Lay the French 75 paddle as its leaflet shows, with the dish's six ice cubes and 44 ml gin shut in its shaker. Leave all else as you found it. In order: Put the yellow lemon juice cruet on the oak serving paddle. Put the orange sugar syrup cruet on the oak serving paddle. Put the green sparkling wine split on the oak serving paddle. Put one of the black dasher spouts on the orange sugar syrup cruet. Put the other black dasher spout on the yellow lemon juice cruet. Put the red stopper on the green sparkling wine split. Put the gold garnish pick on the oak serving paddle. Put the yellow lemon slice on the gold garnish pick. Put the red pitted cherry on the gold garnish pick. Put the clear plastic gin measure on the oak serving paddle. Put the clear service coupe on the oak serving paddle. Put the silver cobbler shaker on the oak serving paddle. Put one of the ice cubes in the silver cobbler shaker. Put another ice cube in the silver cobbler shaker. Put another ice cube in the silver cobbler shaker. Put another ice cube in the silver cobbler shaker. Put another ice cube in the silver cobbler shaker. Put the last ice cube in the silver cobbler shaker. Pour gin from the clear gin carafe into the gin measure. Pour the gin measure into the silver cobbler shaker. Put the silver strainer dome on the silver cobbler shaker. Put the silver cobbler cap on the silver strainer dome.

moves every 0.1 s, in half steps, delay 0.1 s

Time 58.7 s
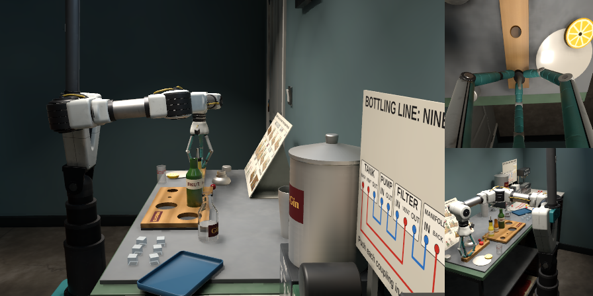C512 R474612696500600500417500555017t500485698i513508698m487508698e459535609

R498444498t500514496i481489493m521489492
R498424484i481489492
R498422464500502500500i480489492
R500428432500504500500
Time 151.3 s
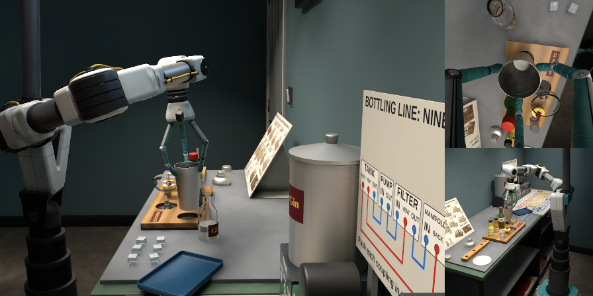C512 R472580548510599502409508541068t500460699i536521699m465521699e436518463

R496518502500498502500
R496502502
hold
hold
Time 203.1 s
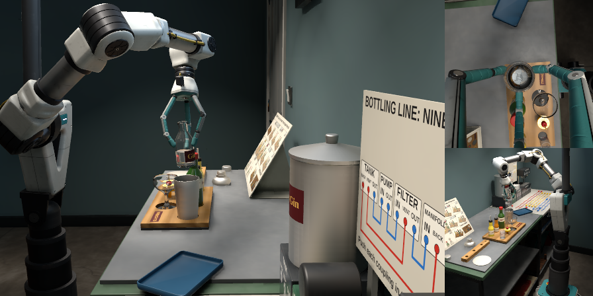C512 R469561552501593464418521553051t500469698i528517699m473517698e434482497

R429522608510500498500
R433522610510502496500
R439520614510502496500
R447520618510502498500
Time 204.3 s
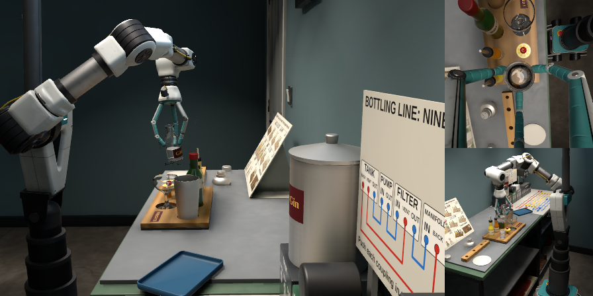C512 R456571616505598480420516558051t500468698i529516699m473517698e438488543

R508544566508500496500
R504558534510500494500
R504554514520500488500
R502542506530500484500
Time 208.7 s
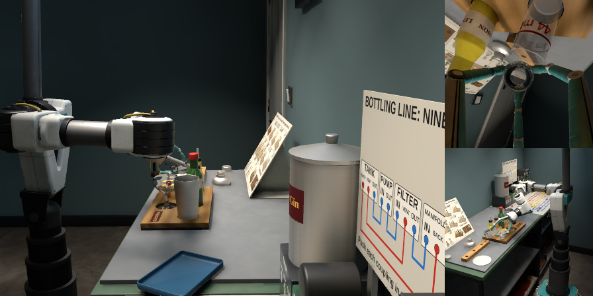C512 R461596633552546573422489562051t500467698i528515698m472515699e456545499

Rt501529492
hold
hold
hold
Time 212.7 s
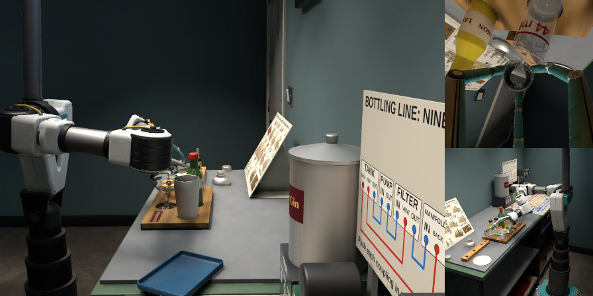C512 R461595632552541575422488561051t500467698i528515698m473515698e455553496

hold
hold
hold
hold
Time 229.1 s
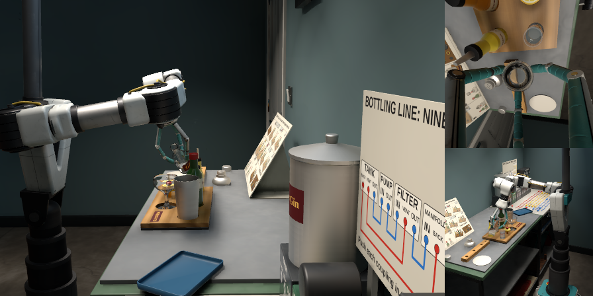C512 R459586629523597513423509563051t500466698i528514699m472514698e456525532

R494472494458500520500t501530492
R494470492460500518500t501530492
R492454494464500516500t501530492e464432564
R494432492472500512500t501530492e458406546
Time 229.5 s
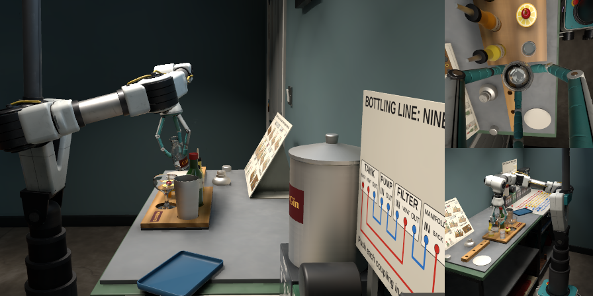C512 R457581626510599489421515559051t500466698i528514699m472514698e452518545

R496406486t501530492e452380516
R498404466492502502500t501530492e458390482
R502424428496506502500t501530492e476414442
R503456394494508504500t501530492e499452410
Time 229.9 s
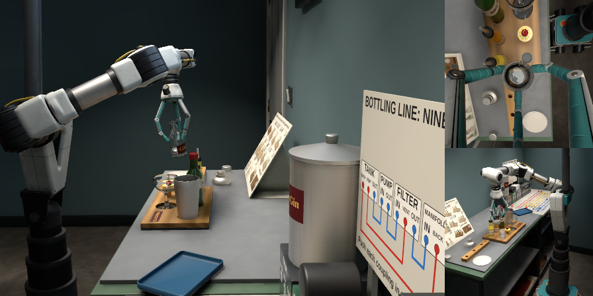C512 R457565620507598481421518559051t500466698i528514699m472514698e445498544

R505480374494508504500t501530492e507470392
R503492366492508506500t501530492e499468388
R501498366492508506500t501530492e495474388
R501498368492510506500t501530492
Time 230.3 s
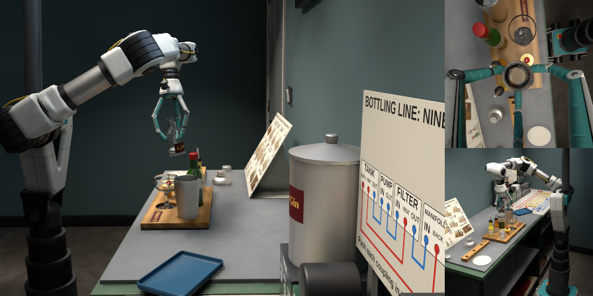C512 R458563596504597477424518562051t500466698i528514699m472514698e445492524

R501498368492510506500t501530492
R503498370492510506500t501530492e481484394
R505498370492508504500t501530492e473480398
R509496372490508504500t501530492e471486402
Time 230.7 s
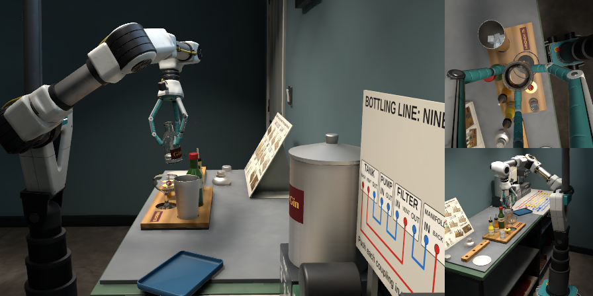C512 R458564572499596473427518566051t500466698i528514699m472514698e442490504

R517494374490508506500t501530492e471494408
R533494376490510506500t501530492e466490420
R549490382492510506500t501530492e468494430
R563486390492510506500t501530492e474496448
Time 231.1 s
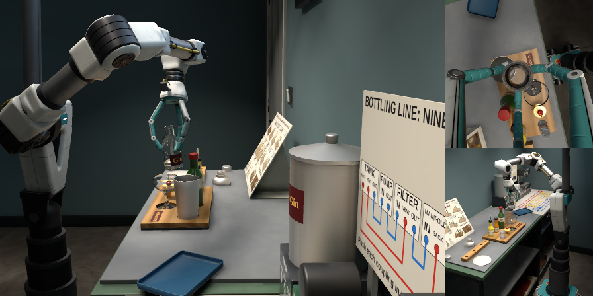C512 R463563548494595468430519569051t500466698i528514699m472514698e436488489

R577484396492508504500t501530492e480494468
R585484403490508504500t501530492e488498480
R587488407490508504500t501530492e498506486
R579500416492508502500t501530492
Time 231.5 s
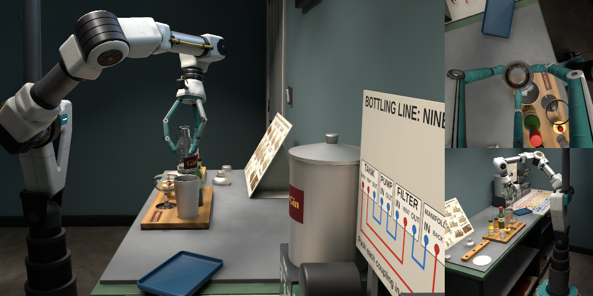C512 R477561530489593465433519572051t500466698i528514699m472514698e433488484

R562526434494506502500t501530492
R540548456t501530492
R520566478496502500500t501530492
R508572492t501530492
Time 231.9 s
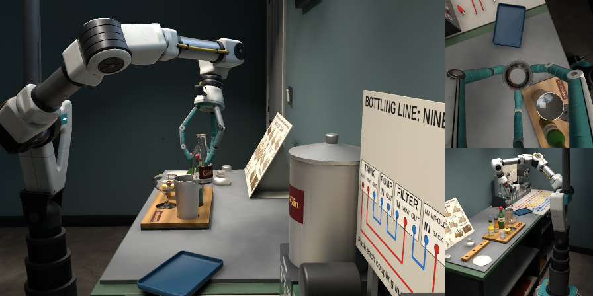C512 R486568520486592463435520574051t500466698i528514699m472514698e436493482

R500578500t501530492
R496578502t501530492
R496578502t501530492
R498578502t501530492
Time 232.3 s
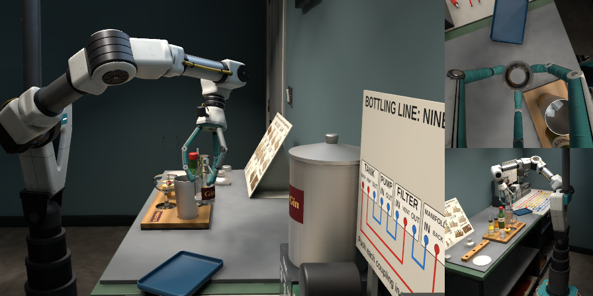C512 R487583519486591462436521574051t500466698i528514699m472514698e439499481

R498578504t501530492
R496578504t501530492
R496574504t501530492
R496564502t501530492
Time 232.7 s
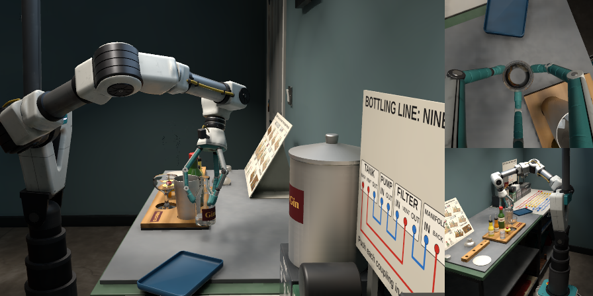C512 R487597519486591462436521574051t500466698i528514699m472514698e442506481

R498548502t501530492
R498530502t501530492
Rt501530492
R498502502t501530492
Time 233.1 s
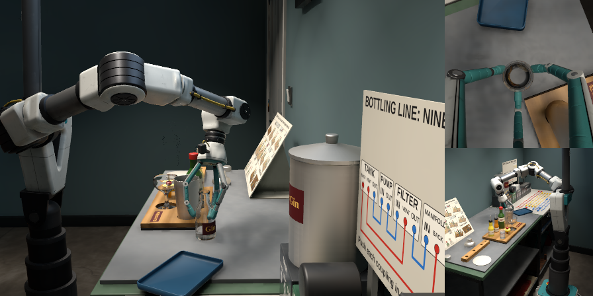C512 R487605519486591462436521574051t500466698i528514699m472514698e444509481

Rt501530492
Rt501530492
Rt501530492
Rt501530492
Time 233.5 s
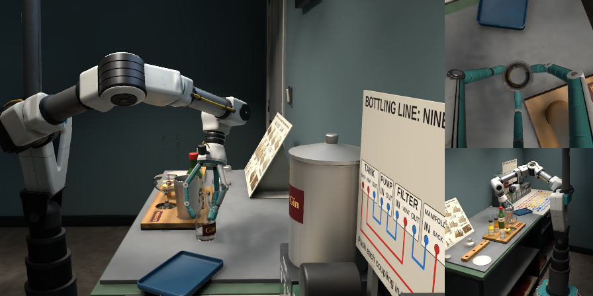C512 R487605519486592462436521574051t500466698i528514699m472514698e444509481

Rt501530492
R498494502t501530492
Rt501530492
Rt501530492
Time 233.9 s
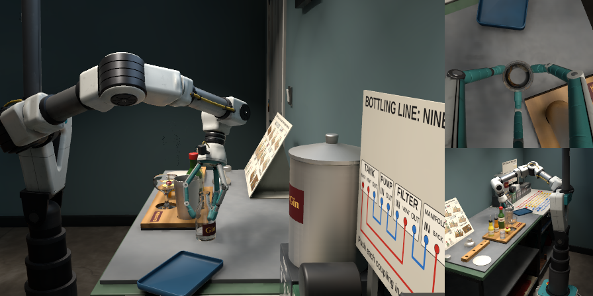C512 R487605519486592462436521574051t500466698i528514699m472514698e444509481

Rt501530492
Rt501530492
Rt501530492
Rt501525493i470478488m522485492
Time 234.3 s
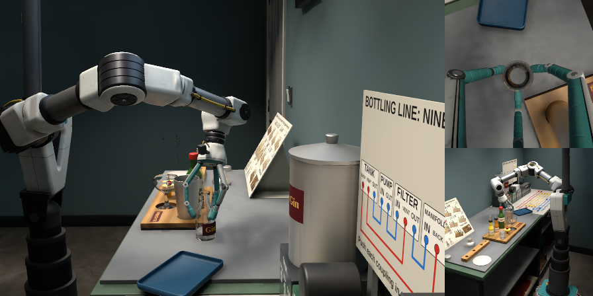C512 R487605519486592462436521574051t500466698i528514699m472514698e444509481

Rt501511498i488490497m509494498
Rt500499500i501500500m500500501
Rt500499500m499500500
Rt500498500i502500500m499500500
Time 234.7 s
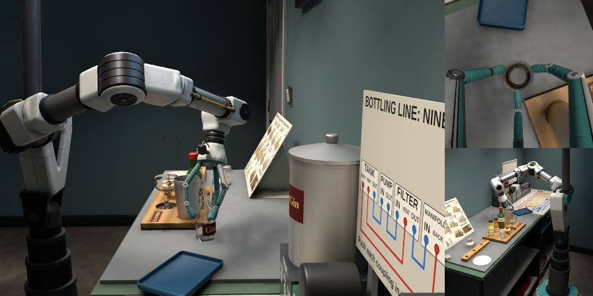C512 R487605519486592462436521574055t500464699i529516699m471515699e444509481

Rt500498500i502500500m498501499
Rt500496500i504502500m496503500
Rt500490500i509506500m491506500
Rt500489501m492506501
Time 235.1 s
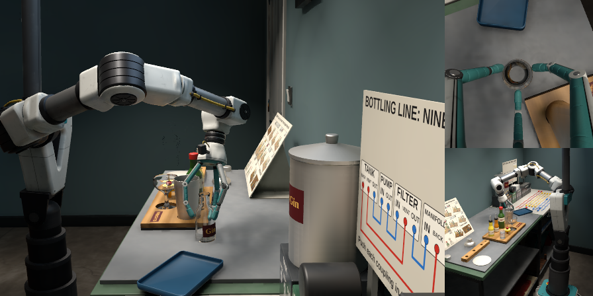C512 R487604519487592462436521574066t500459699i534518699m466518699e444509481

Rt500495501
R498496502t500501500i501502500
R498472502t500503500
R498440502m500501500
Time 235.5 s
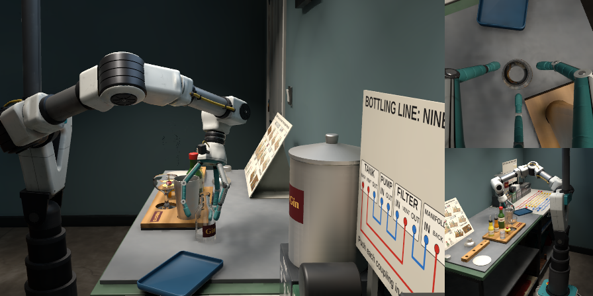C512 R487603519486592462436521574077t500454699i539522699m461522700e444509481

R498406502
R496390504
R498380502
R498380502
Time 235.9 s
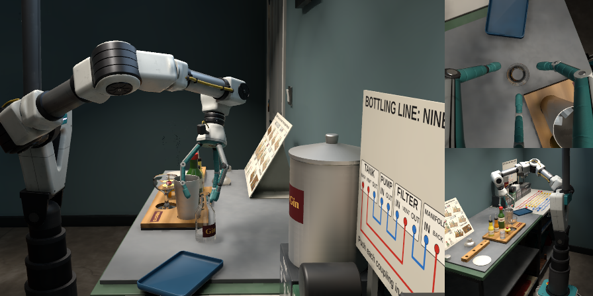C512 R487586519487592462436521574077t500455699i539522699m461523700e440501480

R498378502
R496380504
R490386522498496500500
R482396546498492500500t500502500i499499500m501499500e486452538
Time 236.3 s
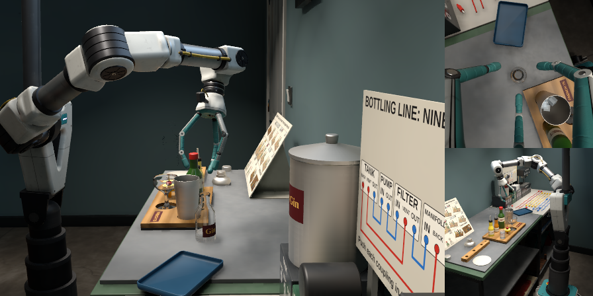C512 R486565520487592462435521573077t500455699i539522699m461523700e436493482

R470428578498486500500t500505500i496498500m504497500e488446558
R461460606500482500500t500505500e494452568
R453490622500480502500t500505500i496498500m504498500e506468574
R451502628500480502500t500505500i496498500m505498500
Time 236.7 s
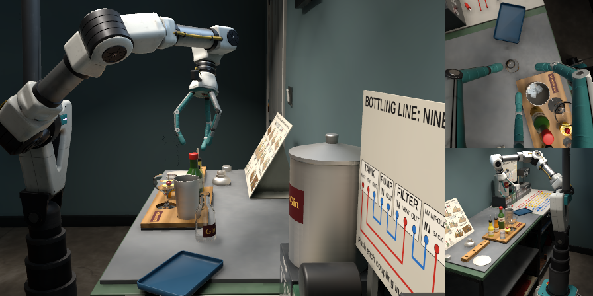C512 R481555536491592461428521566067t500460699i535520699m465520700e435484493

R451506628500480502500t500504500i496498500
R451506628500478500500t500503500i496498500m504498500
R451506626500478500500t500510498i488493498m512493497
R449506626500478500500t500501500i499499500m501499500
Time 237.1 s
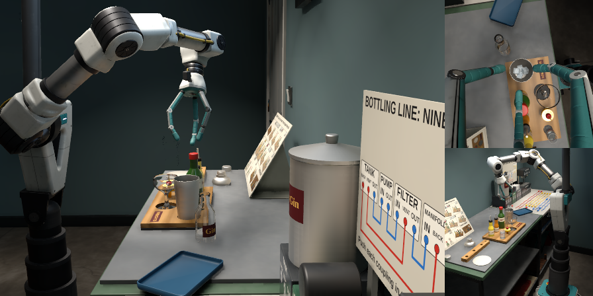C512 R473557559496591459420521556052t500467699i528517699m472516699e437482509

R449514626500478500500
R451524624502478500500t500495501e505506594
R453538622502478500500e505512594
R455548616502478502500e505520594
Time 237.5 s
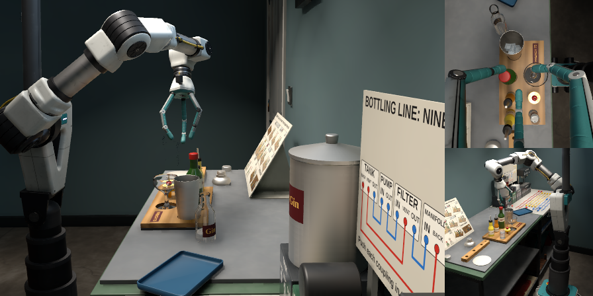C512 R465561581501591459413521544056t500465699i530517699m470517700e438483526

R457562610500476500500
R459572604500476500500
R459580602502476500500
R459580598502478500500
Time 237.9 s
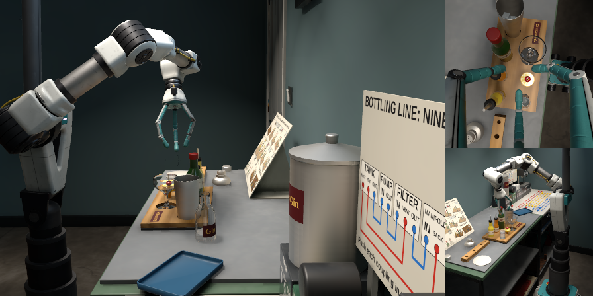C512 R458573600507591459407521531056t500465699i530517699m470517700e439489543

R463580592502480500500
R468578580500482500500e506560576
R476574556500486500500
R486568530
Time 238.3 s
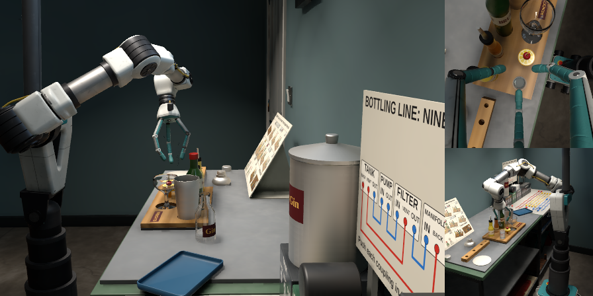C512 R453588614511591460404520520056t500465699i530517699m470517700e440498557

R494546510
hold
hold
hold
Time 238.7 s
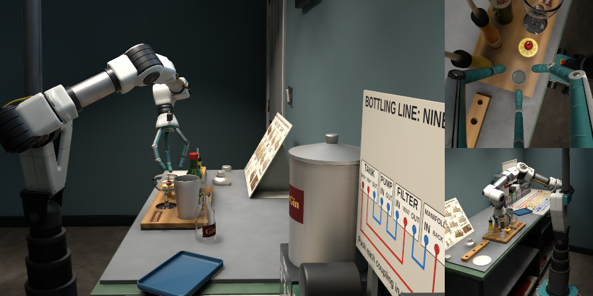C512 R453594616512591460404521519056t500465699i530517699m470517700e440501559

hold
hold
hold
R498500498
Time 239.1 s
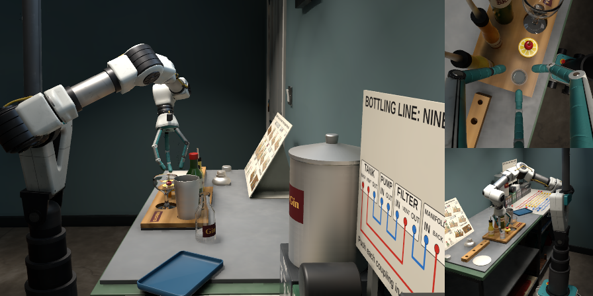C512 R453594616512591461404521519056t500465699i530517699m470517700e440501559

hold
hold
hold
R498516500t500501500i499500500m502499500
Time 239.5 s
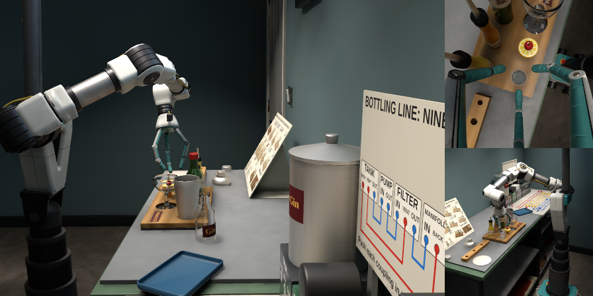C512 R453594615512591461404521519056t500465699i530517699m470517700e441501559

R498532500t500502500i498499500m503498500
R498546500t500509498i489494498m512493497
R498548500t500503500i497498500m502499500
R498548500t500507499i491495498m509495498
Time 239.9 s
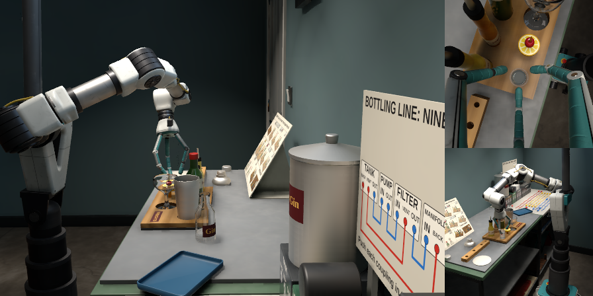C512 R453601615511591460404520519041t500471698i523513698m478513698e442505560

R498544500t500498501i504502501m495503501
R498528500
Ri505503502m493504502
R498502500i502501501m498501501
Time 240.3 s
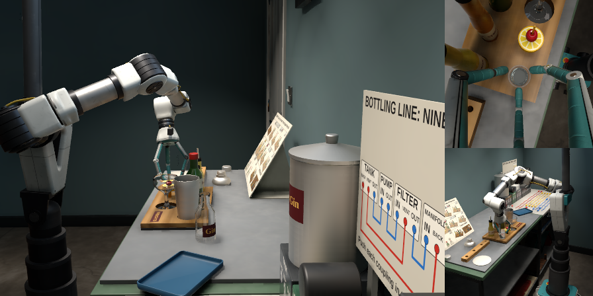C512 R453607615511591460404520519048t500470699i526515699m473515699e443508561

Rt500502500i498499500m502499500
Rt500508500i493496500m508496500
Rt500502500i497498499m503498499
Rt500509498i488493497m512493497
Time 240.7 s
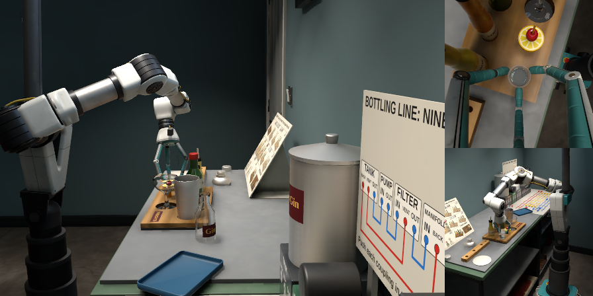C512 R453607615511591461404520519039t500475699i523513700m478513699e443508561

Rt500500501i499500500m503498500
Rt500501500i499500500m501500500
Rt500508498i489493497m510494497
Rt500517494i478487492m520489492
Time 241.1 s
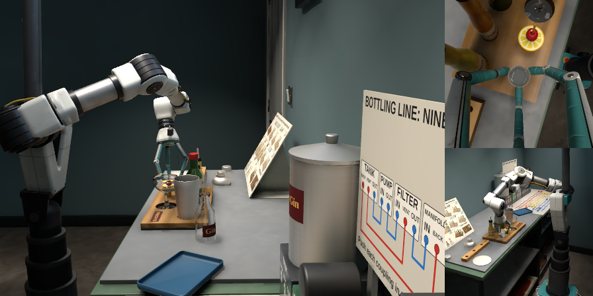C512 R453607616512591461404520519036t500476699i521513699m479512699e443508561

Rt500514495i481488493m518490493
Rt500513496m517491494
Ri482487493m517491495
hold
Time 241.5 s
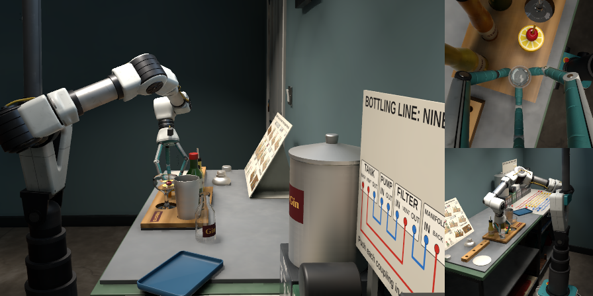C512 R453607616511591461404520519033t500477698i521513699m481511698e443508561

hold
hold
hold
Rt500513497i480486493m519491494
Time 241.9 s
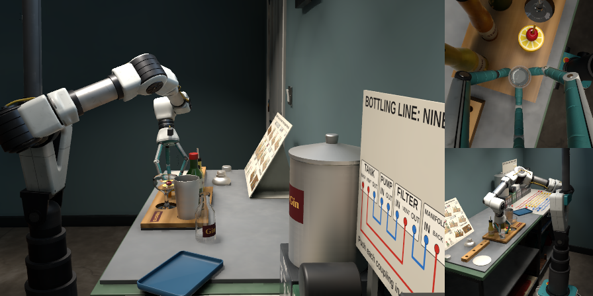C512 R453607616511591461404520519033t500477698i521513699m481511698e443508561

R498480500t500514496i480485492m520490493
R498450500i479485492
R498418498t500515495m520490493
R498396496i478485491m520490493
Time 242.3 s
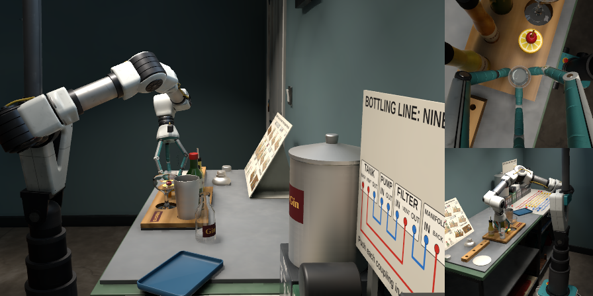C512 R453600616512591461404521519033t500477698i521512699m481511698e442505560

R500390482502496502500t500516496i477485491m521490493
R504392460504490504500t500518495i474483489m523488491
R510408432506482506500i473482489m524487491
R517424408508476506500
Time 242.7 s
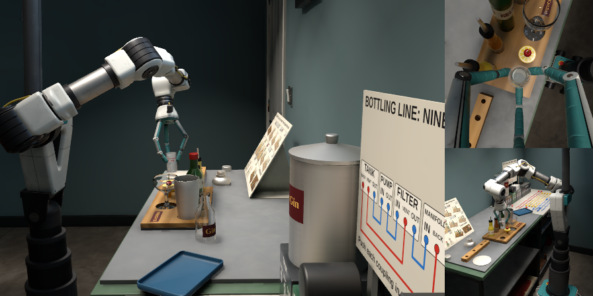C512 R454582610512592463403518515032t500477698i521512699m482511698e441494549

R519440394510472508500
R519448386510470508500
R521452384510470508500
R519452386510470510500
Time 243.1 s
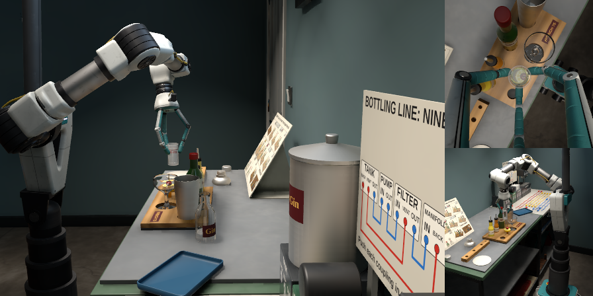C512 R458572591514595472401514498032t500477698i521512699m482511698e443489523

R521452386510470510500e487498350
R521454388510470510500
R521454388510470508500
R521458388510472508500
